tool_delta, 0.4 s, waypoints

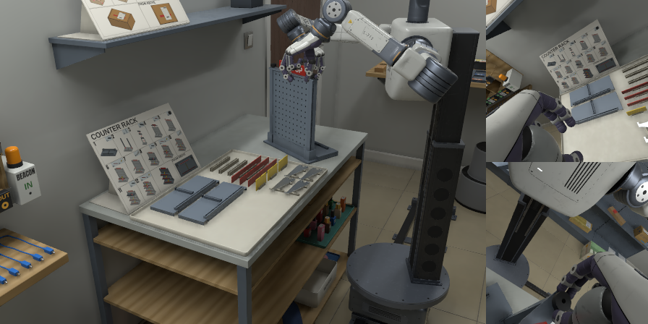R 268 421 1811, 0 100 0, 86 0 -50, 20, tips 15 27 125, 24 63 127, 7 62 126, -10 40 66, -21 39 59. L 163 334 1396, 0 100 0, 97 0 -25, 33, tips 15 -23 125, 24 -70 125, 6 -71 125, -10 -40 66, -21 -39 59. Base. Camera 791, -1 40 92, 100 2 0

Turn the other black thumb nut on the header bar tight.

R501499501500500588482t503523492i498491496m499492495r500500496l500500497 L501500500500500500501t500500500i500500501m500500500r499500500l501500500
